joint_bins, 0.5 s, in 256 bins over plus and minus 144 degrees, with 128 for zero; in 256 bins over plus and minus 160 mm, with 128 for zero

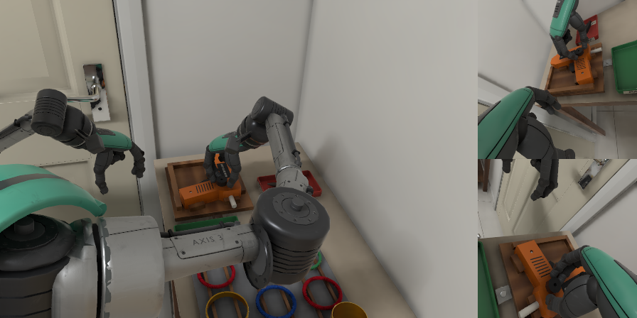R joints 82 37 -78 74 108 -67 -56, 564 -104 58, -2 -1 -100, 8 100 -1, 24, tips 14 27 124, 24 67 126, 6 64 125, -10 40 65, -21 39 59. L joints 41 30 -47 135 22 -103 51, 406 48 93, 0 0 -100, -98 18 0, 66, tips 15 -6 124, 24 -88 125, 7 -87 125, -10 -40 66, -21 -39 59. Torso joints 233. Base. Camera -71 -519 659, 70 41 -58, 53 -85 3

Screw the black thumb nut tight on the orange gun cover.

128 130 128 131 126 131 134 7 130 144 123 127 120 126 128 120 125 128 128 125 128 128 126 128 128 128 128 128 128 128 177 128 128 128 128 128 128 128 128 128 128 128 128 128 128 128 129 128 128 128
